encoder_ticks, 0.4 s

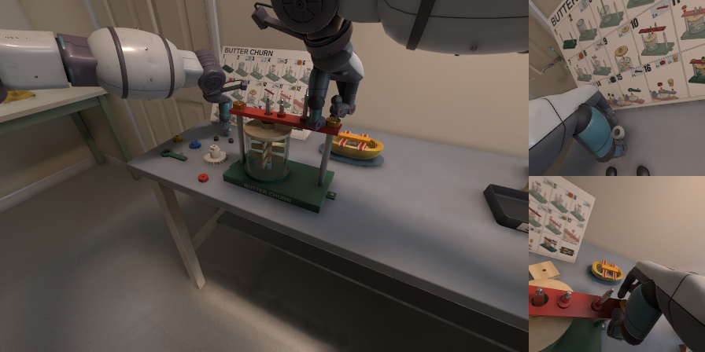R joints 151 15 -92 104 78 -102 108, 699 112 182, 0 -1 -100, 92 -40 0, 12, tips 25 36 132, 26 83 135, 9 54 89. L joints -26 120 55 88 69 -60 66, 875 512 21, 0 0 -100, -86 -51 0, 23, tips 22 -28 153, 22 -88 155, 9 -54 93. Torso joints 261. Base. Camera 262 40 372, 71 36 -61, 45 -89 0
3762,2218,997,3229,2939,888,3279,12,25,36,132,26,83,135,9,54,89,1751,3415,2673,3055,2836,1365,2800,23,22,-28,153,22,-88,155,9,-54,93,261,0,0,2048

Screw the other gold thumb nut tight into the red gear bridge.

3750,2265,1015,3275,2905,956,3160,17,24,32,133,26,85,135,9,54,93,1750,3416,2673,3054,2837,1365,2800,24,22,-28,153,22,-89,155,9,-54,93,261,0,0,2048
